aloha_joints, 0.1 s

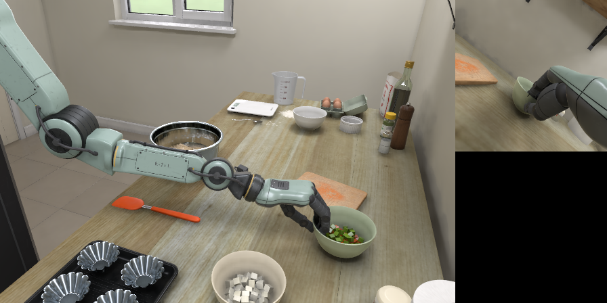R joints -16 23 59 -25 -12 26, 811 205 837, 55 10 -83, 81 15 56, 0, tips 21 45 148, 29 62 150, 6 61 149, -16 70 144. Torso joints 684. Camera 842 -465 1355, -32 83 -46, 93 37 2
[-0.277, 0.405, 1.035, -0.432, -0.216, 0.454, 0.00, 0.021, 0.045, 0.148, 0.029, 0.062, 0.150, 0.006, 0.061, 0.149, -0.016, 0.070, 0.144, 0.684]

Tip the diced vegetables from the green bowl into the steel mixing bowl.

[-0.278, 0.395, 1.067, -0.402, -0.232, 0.423, 0.00, 0.024, 0.077, 0.133, 0.025, 0.041, 0.140, 0.006, 0.052, 0.144, -0.016, 0.067, 0.144, 0.684]
